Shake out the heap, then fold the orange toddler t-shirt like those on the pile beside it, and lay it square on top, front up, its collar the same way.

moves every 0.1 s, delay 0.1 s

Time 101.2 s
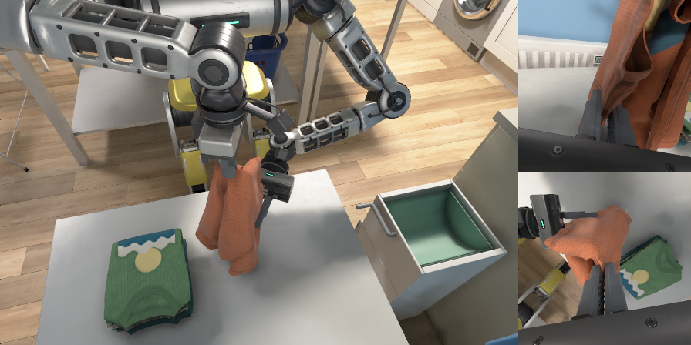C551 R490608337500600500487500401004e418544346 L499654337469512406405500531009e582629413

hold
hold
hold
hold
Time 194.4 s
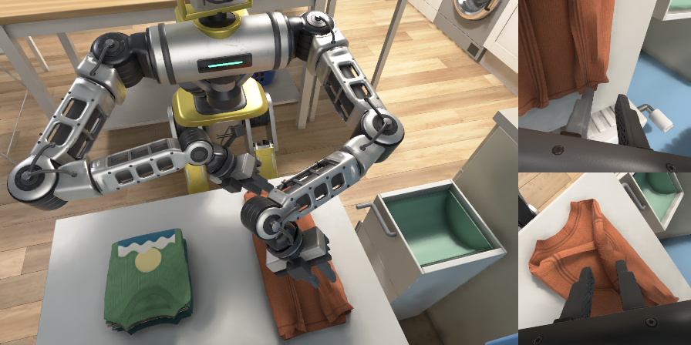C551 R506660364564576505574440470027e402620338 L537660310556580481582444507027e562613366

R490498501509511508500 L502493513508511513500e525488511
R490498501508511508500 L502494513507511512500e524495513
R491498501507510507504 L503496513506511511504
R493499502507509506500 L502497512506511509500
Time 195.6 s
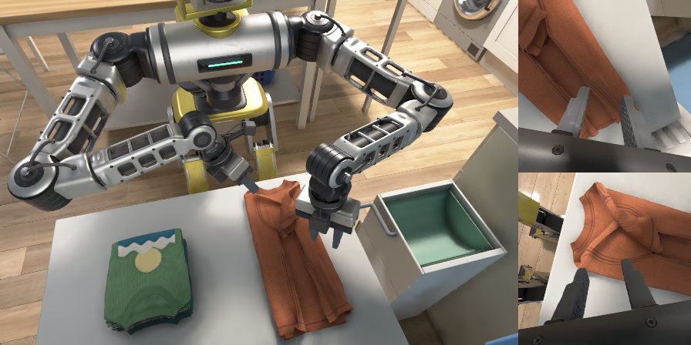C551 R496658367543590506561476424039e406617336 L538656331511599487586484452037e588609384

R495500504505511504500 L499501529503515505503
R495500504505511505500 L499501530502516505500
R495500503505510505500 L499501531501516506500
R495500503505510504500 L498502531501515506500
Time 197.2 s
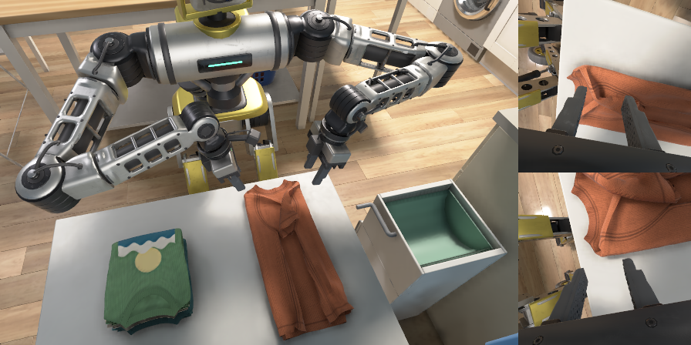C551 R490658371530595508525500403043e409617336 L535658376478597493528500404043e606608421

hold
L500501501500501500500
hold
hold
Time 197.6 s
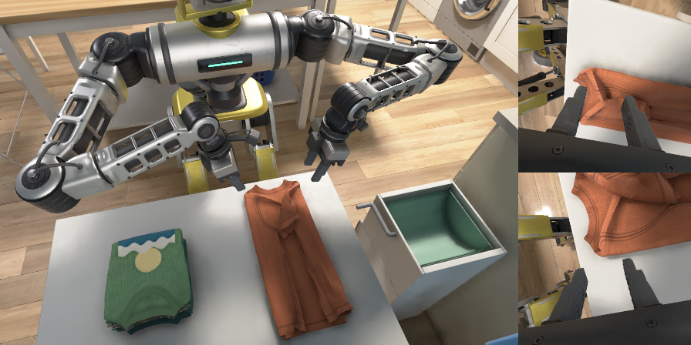C551 R490658371530595508525500403043e409617336 L535658378477597494525500403043e606608423

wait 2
R500500500499499500500 L499500499500500500503
R499500500499497500500 L497501498500501500504
R499501500498495500500 L495502496499502499500
R499501499498494500500 L494502493499503498503
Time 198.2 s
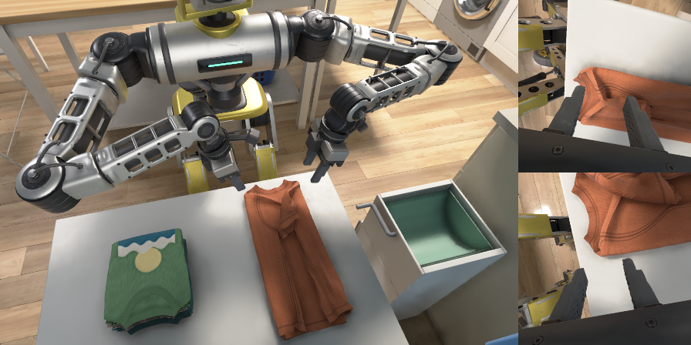C551 R490658371530595508527499404043e409617336 L534659377477597494524500403047e606608422

R498501499498493500500 L492503491500504498500
R498501499498493500500 L491504489500505498503
R498501500497492500500 L490505488499505498500
R498502499497491500500 L490505488499506497503
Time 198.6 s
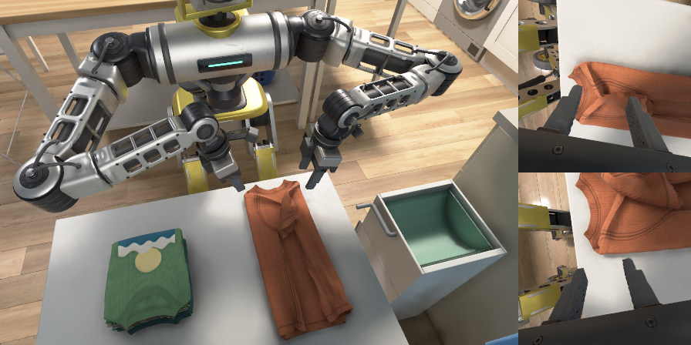C551 R489659370529595508536496407043e409617336 L531660374479598495518499402053e604611414

R498502499497490500500 L489505488499506497500
R497502499497490500497 L489506488499506497503
R497501499497489500500 L490506488499505497500
R498501498497488499500 L490506489500505498500
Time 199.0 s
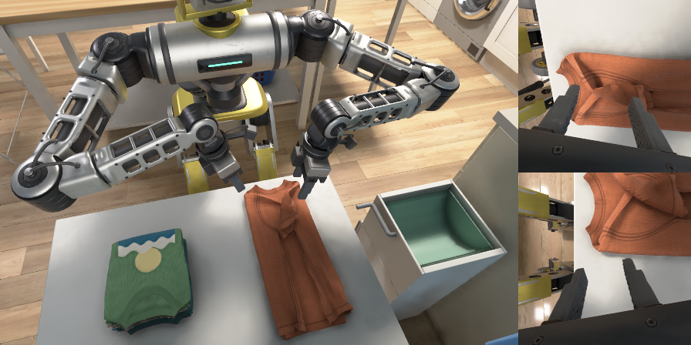C551 R488659370528596507549492413041e408616336 L527662369483598495509497400059e600614404

R498502498496488499500 L492506491500504498500e491500484
R497502499496488500500 L493507493500503497500
R497502499496488500500 L494507494500503497500
R497502499496487500500 L496508495500503497503
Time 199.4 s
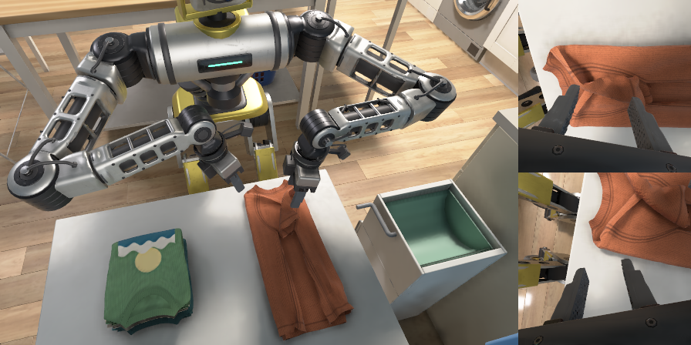C551 R487660369528596507564487424040e407615336 L523665365486599496503497400059e596614397

R497502499496487500500 L496509496500503497500
R497502499496487500500 L496510496501502497500
R497502498496487500500 L496510497501502497500
R497502498496486500497 L497510497500501497500
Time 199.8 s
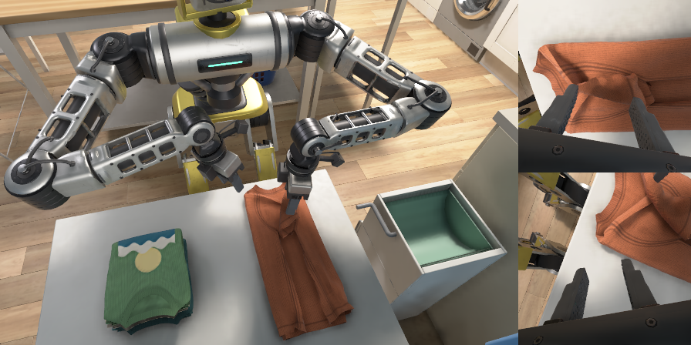C551 R486661369527596507577483438040e406615336 L521669362491600498499497400062e593616392

R497502499496486500500 L498509498500501497500
R497502499496487499500 L499509498
R497502499497487499500e497495501 L499509499501500499500
R497502499497487500500 L499508500500500499500
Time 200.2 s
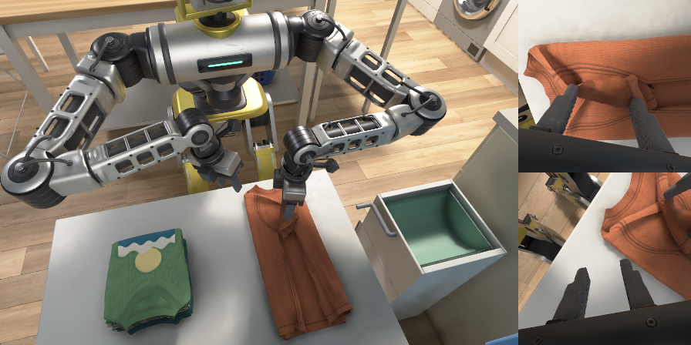C551 R485662368526596506588479456037e404614336 L520673361494600498497498400062e590618389

R497502498496487500500 L499507500500500499500
R497502499496487500500 L499508500
R497502499497488500500 L499508500500500499500
R497502499497489500497 L500507500
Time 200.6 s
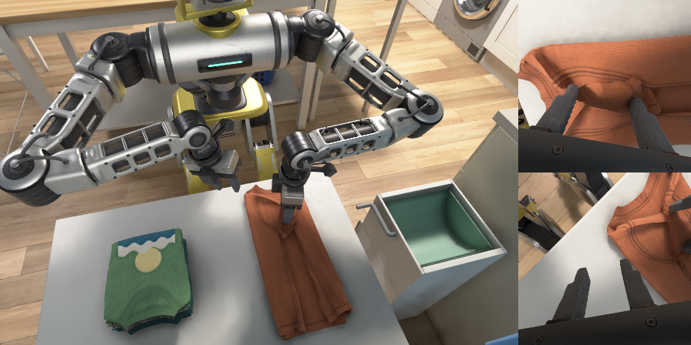C551 R483663368525597506594477475037e403612336 L520676361496600499497499400062e589620389

R497501498497489500497 L500506500
R498501499497489500497 L500505500
R498502499497490500500 L500504500
R498502499498490500500 L500503500
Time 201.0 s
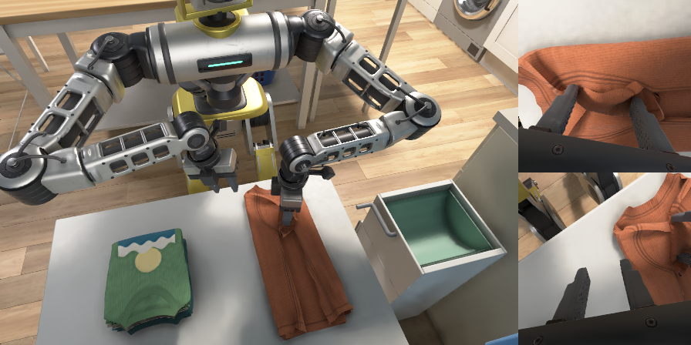C551 R482663367524597506597476492037e402611336 L520679361496600499497499400062e589621389

R498501499498491500500
R498501499498492500500
R498501499498493500500
R498501499498494500500
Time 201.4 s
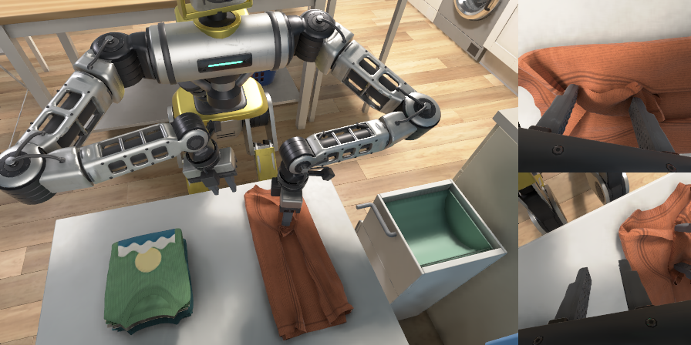C551 R481664367524597506597476506034e401611337 L520680361496600499497498400062e588621389

R499501500499495500500 L500499500500501500500
R499501500499496500500 L500497500500502500497
L501493501500503500500
L501491501500504500500
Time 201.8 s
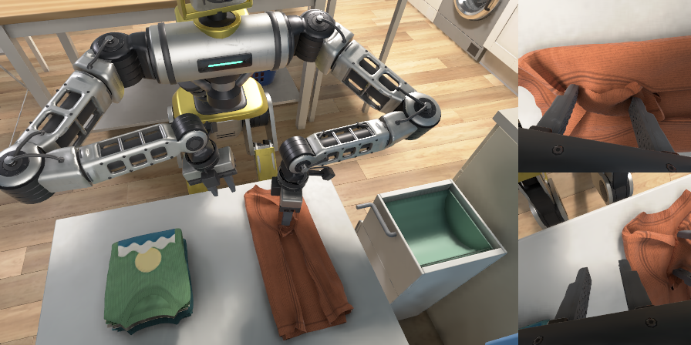C551 R481664367523597506596476515034e401611337 L520679361496600499496498400059e589621389

L502488501500505500500
L502487502500506500497
L502487503500507499500
L502487503500508499500
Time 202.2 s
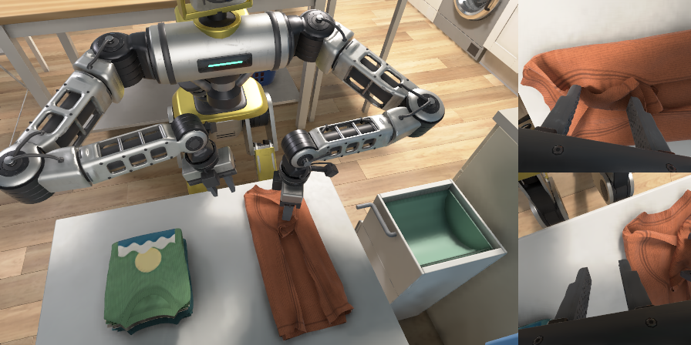C551 R481664367523597506596476515034e401611337 L520674362496600499489498401056e590618389

L502487502500508500500
L503489503500508500496
L503492503500508500500
L503495503500509500500
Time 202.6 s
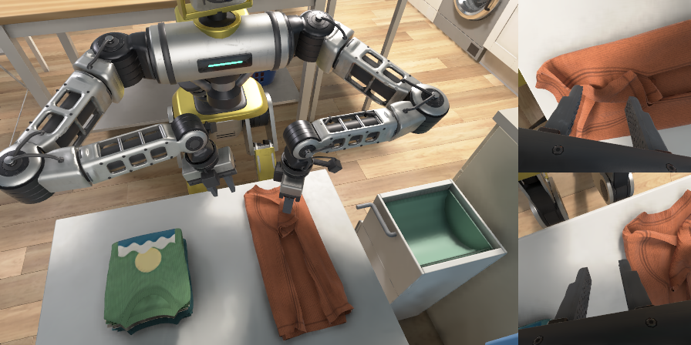C551 R481664367523597506596476515034e401611337 L521669363497600499477498403052e591615389

L503498503500510500500
L502500503499510500496
L503501504499512500500
L504501505500514500500
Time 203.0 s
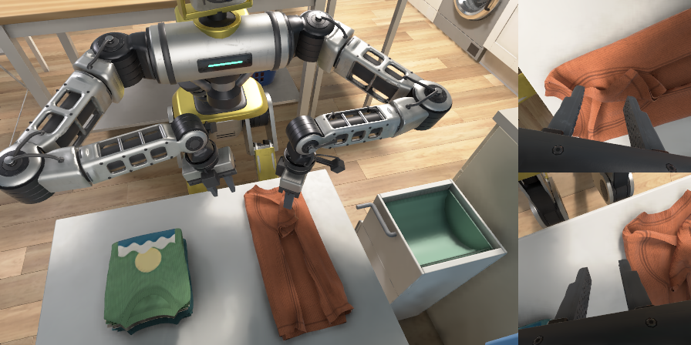C551 R481664367523597506596476515034e401611337 L522668365497600499464498407048e592614390

L504501506500515499500
L504501507500516499496
L504502507499517499500
L505502507499518499497
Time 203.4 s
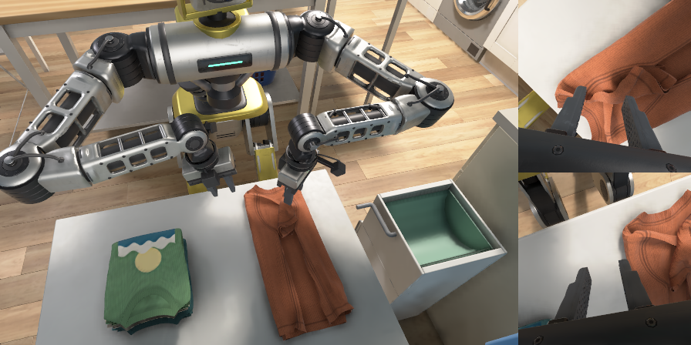C551 R481664367523597506596476515034e401611337 L524668367497600499444498417044e593614392

L505502508500518499500
L505501508500518499500
L504501508500518500500
L504502508500518500496
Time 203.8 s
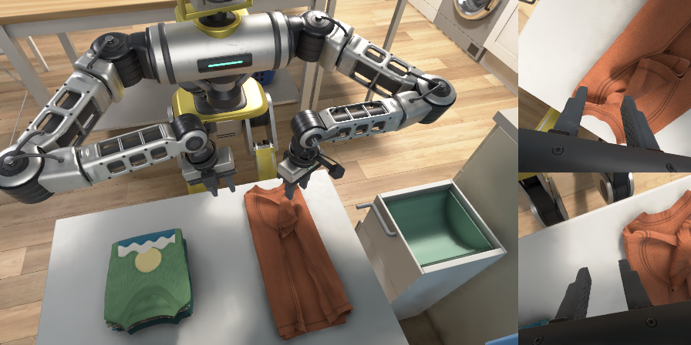C551 R481664367523597506596476515034e401611337 L526669371498600499424498435041e595613395

L504502507500517499500
L504502506500516499500
L504501506500514499500
L504501506500513499500e503495503
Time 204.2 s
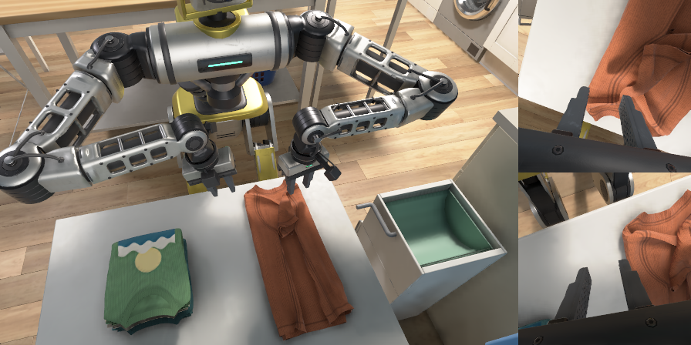C551 R481664367523597506596476515034e401611337 L528670374499600500410499457037e597613397

L503501505500511499500
L502501504500509500497
L501501502500506500500
L501501501501503500500
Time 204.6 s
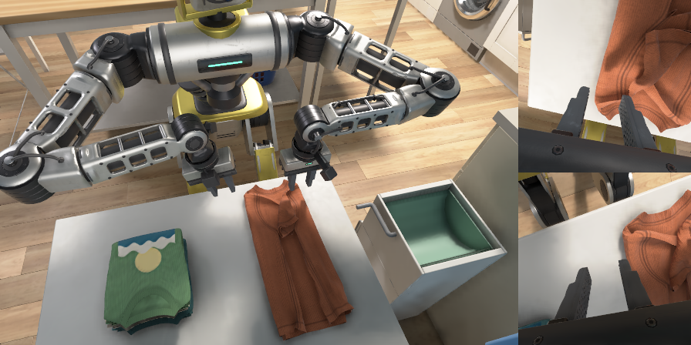C551 R481664367523597506596476515034e401611337 L529670376500600500404500472034e598611398

hold
L500500500500501500500
hold
hold
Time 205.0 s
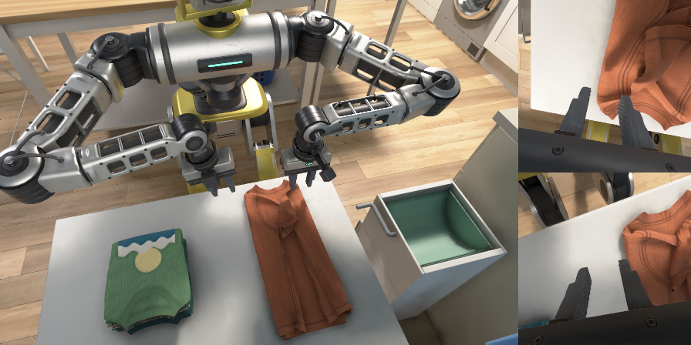C551 R481664367523597506596476515034e401611337 L529670376500600500403500475034e598611398

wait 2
L501502500
L501504500500499500497
L501506499
L501508499500500500500
